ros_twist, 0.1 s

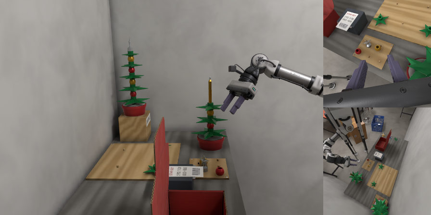R 690 -63 195, 14 69 -71, 98 -20 0, 44. Base. Camera -64 919 512, 74 -63 -24, -66 -75 -4

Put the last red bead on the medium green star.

twist: {linear: {x: -0.115, y: 0.170, z: -0.122}, angular: {x: 0.02, y: -0.04, z: 0.25}}
gripper: {position: 0.044}
cmd_vel: {linear: {x: 0.000, y: 0.000}, angular: {z: 0.00}}
